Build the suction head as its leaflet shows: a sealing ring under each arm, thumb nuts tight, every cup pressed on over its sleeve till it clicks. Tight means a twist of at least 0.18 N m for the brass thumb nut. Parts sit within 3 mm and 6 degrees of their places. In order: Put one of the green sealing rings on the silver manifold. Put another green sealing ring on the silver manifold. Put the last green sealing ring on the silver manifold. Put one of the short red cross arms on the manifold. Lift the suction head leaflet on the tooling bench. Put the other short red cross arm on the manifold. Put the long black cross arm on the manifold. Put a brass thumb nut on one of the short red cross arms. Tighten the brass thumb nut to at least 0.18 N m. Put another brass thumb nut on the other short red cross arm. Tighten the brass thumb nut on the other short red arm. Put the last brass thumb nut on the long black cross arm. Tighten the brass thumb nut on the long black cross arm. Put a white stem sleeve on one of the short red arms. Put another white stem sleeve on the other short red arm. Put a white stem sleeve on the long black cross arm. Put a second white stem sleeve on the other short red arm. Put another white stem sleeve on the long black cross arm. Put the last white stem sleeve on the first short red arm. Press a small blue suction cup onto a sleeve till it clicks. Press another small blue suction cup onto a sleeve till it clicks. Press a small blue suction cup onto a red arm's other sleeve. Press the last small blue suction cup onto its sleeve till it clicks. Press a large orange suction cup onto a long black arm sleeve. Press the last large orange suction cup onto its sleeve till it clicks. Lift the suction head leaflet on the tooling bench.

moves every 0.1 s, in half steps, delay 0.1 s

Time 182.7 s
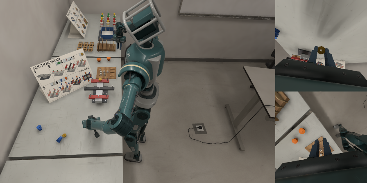C546 R474734613500600500594500466014e547671630 L439765433481579559405500469023e493672366

L501494533475500491500
L501492530475498491500
L503490531475498491500
L506488548463500489500
L507482569448500481500
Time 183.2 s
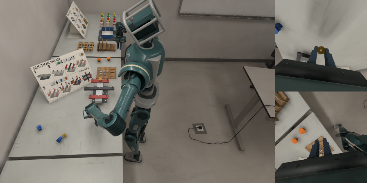C546 R474734613500600500594500466014e547671630 L440763442489592538405501470023e486674367

L503474579438498480500e344564587
L504470581436498481500e336560624
L511470579438500480500e345544654
L511468579438500480500e365526679
L511466582438500480500e392508689
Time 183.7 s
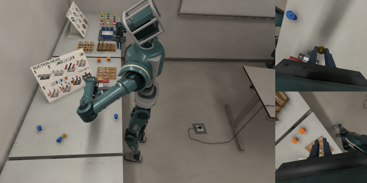C546 R474734613500600500594500466014e547671630 L441755462506598483405501470023e448687393

L511466585442502481500e419480694
L510472583452502486500e447460679
L507488572469500491500e474458639
L506504557486500494500e491470596
L503514531e498484552
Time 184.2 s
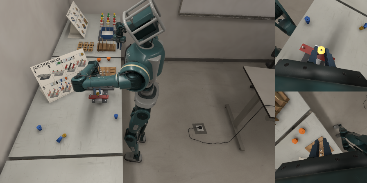C546 R474734613500600500594500466014e547671630 L443750483517581444405500470023e429682440

L501516513500500500500e500492523
L499510504
hold
L500500500
hold
hold
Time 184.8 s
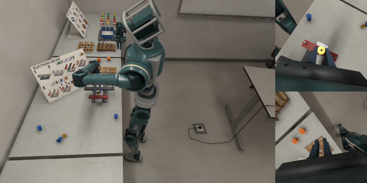C546 R474734613500600500594500466014e547671630 L443752486518581444405500470023e429680447

L500504497e500496503
L500506497e499488504
L500508497e499486507
L500510500e500494508
L500510500
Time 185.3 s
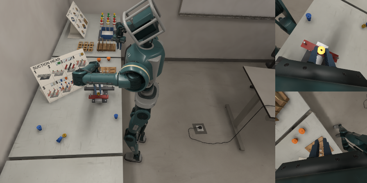C546 R474734613500600500594500466014e547671630 L443754485518581444405500470023e428678448

L500512500
L500512500
L500512500
L500510500
L500510500
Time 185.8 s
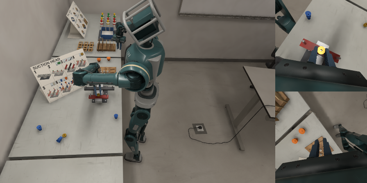C546 R474734613500600500594500466014e547671630 L443757485518581444405500470023e429679449

hold
L500500500
hold
hold
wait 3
L500500500500500500519
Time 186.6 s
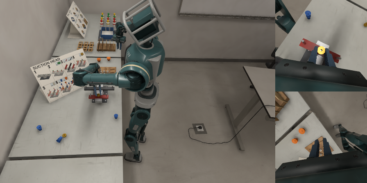C546 R474734613500600500594500466014e547671630 L443757485518581444405500470023e429680449

hold
hold
hold
hold
L500498500503488500500
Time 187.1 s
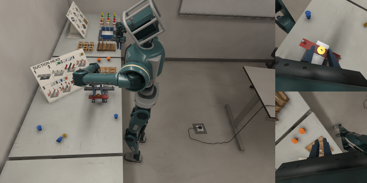C546 R474734613500600500594500466014e547671630 L443757485518581444405500470042e429680449

L500498500507472501500
L500498500513452507500
L500496500518432513500
L499494501520420517500
L499494501518416518500
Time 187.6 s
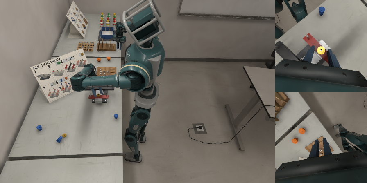C546 R474734613500600500594500466014e547671630 L443756485532587463425499434042e429679438

L499494501514416520500
L499494501511416523500
L499494501507416524500
L500494500503414525500e517484446
L499494501500414525500
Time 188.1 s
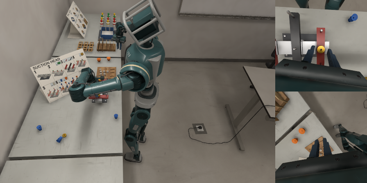C546 R474734613500600500594500466014e547671630 L443755485527596498494500400042e432677417

L500494503496416524500
L501494501491418523500
L499494501489422520500e494490514
L499496501490438516500
L500498500493458510500
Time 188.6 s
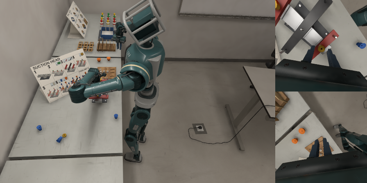C546 R474734613500600500594500466014e547671630 L443753486506600504559500419042e434674413

L500498500496478504500
hold
L500500500499498501500
hold
hold
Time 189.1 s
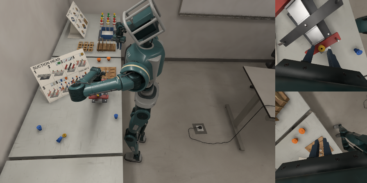C546 R474734613500600500594500466014e547671630 L443753486500600501574501433042e433674415

L500508500499500499491
L501518499
L501522499
L501520499
L501514499
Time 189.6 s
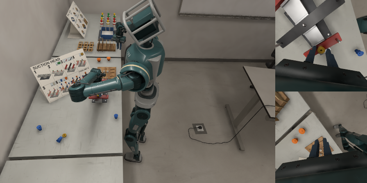C546 R474734613500600500594500466014e547671630 L443756486500600500574500433033e433676416

L501508499
L500504500
hold
L500500500
L500500500500500500481
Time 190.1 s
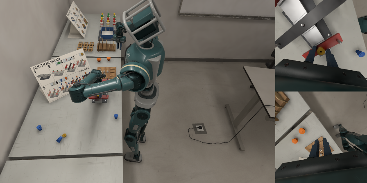C546 R474734613500600500594500466014e547671630 L443758486500600500574500433033e433677416

hold
hold
hold
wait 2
L500500500500548500500
L500500500500596500500e496480513
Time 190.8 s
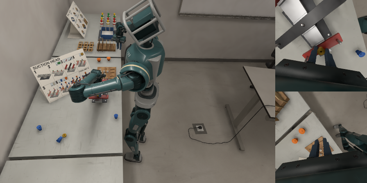C546 R474734613500600500594500466014e547671630 L443758486500600500574500433025e433677416

L500500500500612500500
L500500500499614501500
L500500500499614501500e496480510
L500500500497616500500
L500500500497614500500
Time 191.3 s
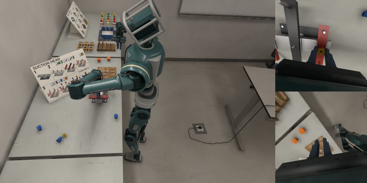C546 R474734613500600500594500466014e547671630 L444758485500600500486500401025e432672418

L500500500499614501500e497480511
L500500500499614501500
L499500501499616501500
L499500501499616501500e497480514
L499500501499614501500
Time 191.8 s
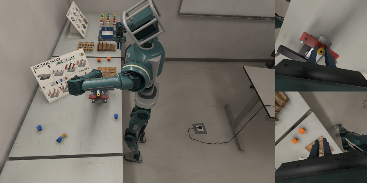C546 R474734613500600500594500466014e547671630 L443758485500600500407500464025e431668420

L499500501499614501500
L499500501499616501500
L500500503499614501500e497478511
L501500501500614500500
L501500501500614500500e500496500
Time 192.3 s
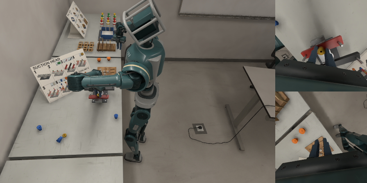C546 R474734613500600500594500466014e547671630 L443758485500600500417500555025e431663423

L501500501499616501500e500506494
L501500501499616501500
L501500501499614499500
L501500501499614499500e500504497
L501500501499616501500
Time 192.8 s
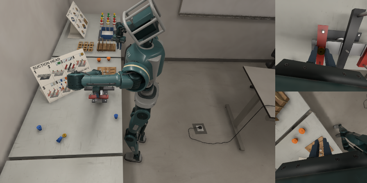C546 R474734613500600500594500466014e547671630 L443758485500600501518499598025e431662424

L500500500499616501500
L500500500497614500500
L500500500497614500500
L500500500499598501510
L500500500500518500508
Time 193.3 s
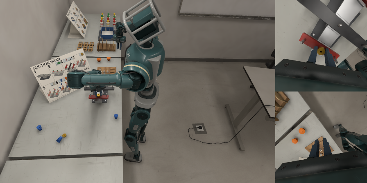C546 R474734613500600500594500466014e547671630 L443758486501600500595499532025e431660425

L500500500500432500500e500506497
L500500500500388500500
L500500500500380500500
L500500500501380501500
L500500500501380501500e501518490
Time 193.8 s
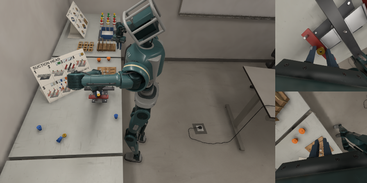C546 R474734613500600500594500466014e547671630 L444758486501600500568499573033e431663423

L500500500501378499500
L500500500501378499500e501514490
L499500499500380500500
L500500500501380501500
L500502500501380501500
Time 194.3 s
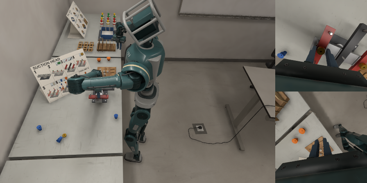C546 R474734613500600500594500466014e547671630 L443758486500600500464500593033e431667421

L500500500501380499500e503518492
L500500500501380499500
L500500500500380500500
L501500499500380500500e503518494
L500500500501380501500
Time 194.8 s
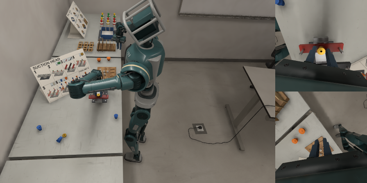C546 R474734613500600500594500466014e547671630 L443758486500600500400500509033e432673418

L500500500501380501500
L500500500500380500500e504522493
L500500500500380500500
L500502500501380501500e504518493
L501502499501380501500
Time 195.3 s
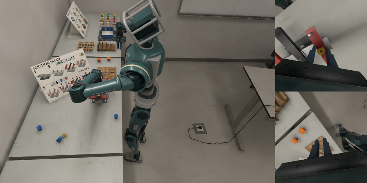C546 R474734613500600500594500466014e547671630 L443758486500600499448500415033e433678416

L500500500501380499500
L500500500501380499500e506518494
L500500500500378500500
L500500500500380500500
L500500500500396500481
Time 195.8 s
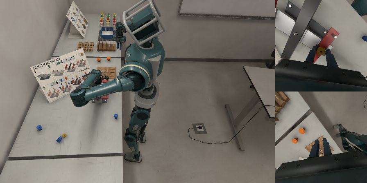C546 R474734613500600500594500466014e547671630 L443758486500600500544500410033e435684414

L500500500500478500500e500500500
L500500500500568500500
L500500500500612500500
L500500500500622500500e493476507
L500500500499620501500
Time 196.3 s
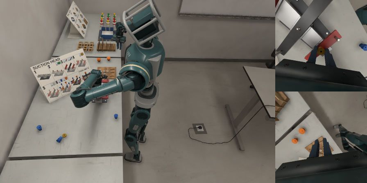C546 R474734613500600500594500466014e547671630 L443758486501600500560500420025e435684413

L500500500499620501500
L500500500499620501500e494480508
L500500500497622500500
L500500500497622500500e493476513
L500500500499620501500
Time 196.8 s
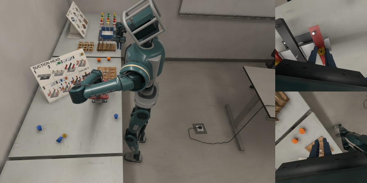C546 R474734613500600500594500466014e547671630 L443758486500600500445500416025e433678416

L500500500499620501500
L500500500499620501500e494474511
L500500500499620501500
L500500500499622501500
L500500500499622501500
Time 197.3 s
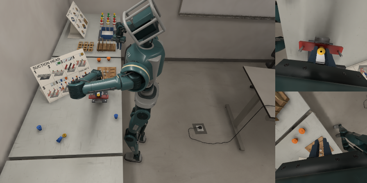C546 R474734613500600500594500466014e547671630 L443758486500600500400500501025e432672418

L500500500499620501500e497480511
L500500500499620501500
L500500500500620500500
L500500500500620500500e499480513
L500500500499620501500
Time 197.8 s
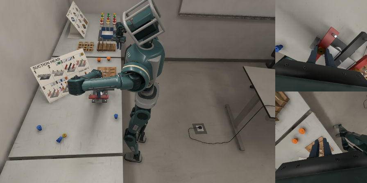C546 R474734613500600500594500466014e547672630 L443758485500600501467499594025e431668420

L500500500499622501500
L500500500497622500500
L500500500497620500500e497478517
L500500500499620501500
L500500500499622501500
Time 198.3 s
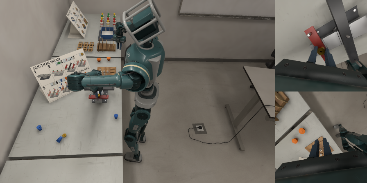C546 R474734613500600500594500466014e547671630 L444758485500600501570499571025e431662423

L500500500499614501500
L500500500499572501500
hold
hold
hold
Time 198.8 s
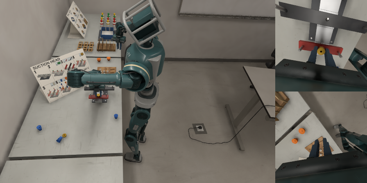C546 R474734613500600500594500466014e547671630 L443758485501600500600499503025e431660425

L500500500500452500510e500500500
L500500500500402500508
L499500501501382501500
L500500500501382501500
L500500500500380500500e500512492
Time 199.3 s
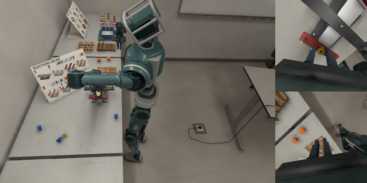C546 R474734613500600500594500466014e547671630 L444758486501600500588499547033e431662424

L500500500500380500500
L499500501500380500500
L500500500501382499500
L500500500503382500500
L500500500501380501500e501514490
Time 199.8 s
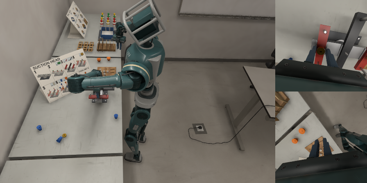C546 R474734613500600500594500466014e547671630 L443758486500600500498500600033e431667421

L500500500500380500500
L500500500500382500500
L501500499500382500500
L500500500501380501500e503518492
L500500500501380501500
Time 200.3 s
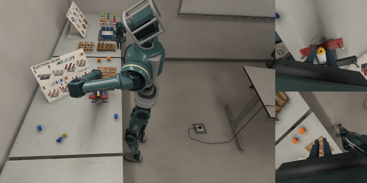C546 R474734613500600500594500466014e547671630 L444758486500600500406500533033e432672419

L500502500503380500500e504518490
L500502500501382499500
L500500500500382500500
L500498500500382500500e504520493
L501500499501380501500
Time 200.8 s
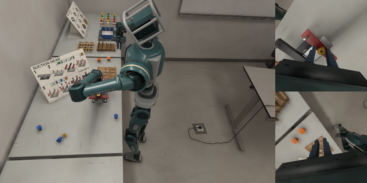C546 R474734613500600500594500466014e547671630 L443758486500600500420500439033e433677416

L501500499500380500500e504516493
L500500500500380500500
L500500500500382500500
L500502500501382501500e506520492
L500500500501382501500
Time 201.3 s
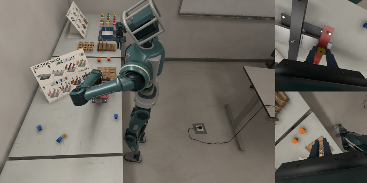C546 R474734613500600500594500466014e547671630 L444758486500600499529499404033e434683414

L500500500500396500481
L500500500500478500500
L500500500500568500500e496484504
L500502500499612499500
L500502500499622499500
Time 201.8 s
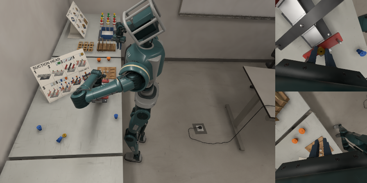C546 R474734613500600500594500466014e547671630 L443758486500600500564500424024e435685413

L500502500500622500500e493474507
L500502500500620500500
L500502500499620501500
L500500500499620501500
L500500500497620500500e493476513
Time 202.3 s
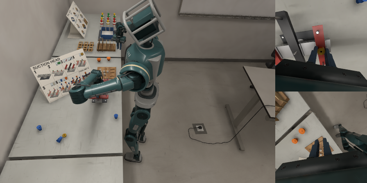C546 R474734613500600500594500466014e547671630 L443758486500600500460500409024e433679415

L500500500497620500500
L500500500499622501500
L500500500500622500500e497482508
L500500500500620500500
L500500500499620501500e494478511
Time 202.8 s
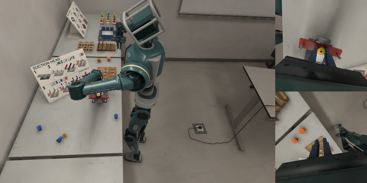C546 R474734613500600500594500466014e547671630 L443758485500600500400500496024e432673418

L500500500499620501500
L500500500500620500500
L501500501500620500500e497476511
L501500501500620500500
L501500501499622501500
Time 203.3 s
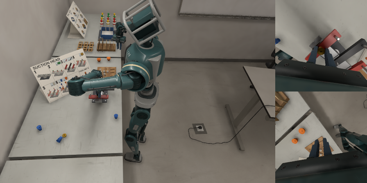C546 R474734613500600500594500466014e547671630 L443758485500600500452499588024e431668420

L500500500497620500500
L500500500497620500500
L500500500497620500500e499482516
L500500500499620501500
L500500500499620501500e499478516
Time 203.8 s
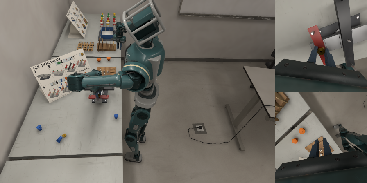C546 R474734613500600500594500466014e547671630 L443758486500600501558499582024e431663423

L500500500499622501500
L500500500499606501510
L500500500499522501509
L500500500500432500500
L500500500500388500500e501534479
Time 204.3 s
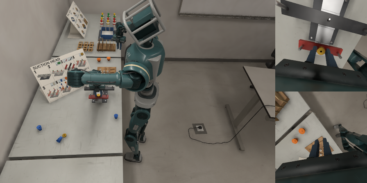C546 R474734613500600500594500466014e547671630 L444759485501600501600499508030e431660425

L500500500500380500500
L500500500500378500500
L499500499501380501500
L499502499501380501500
L500500500503380500500
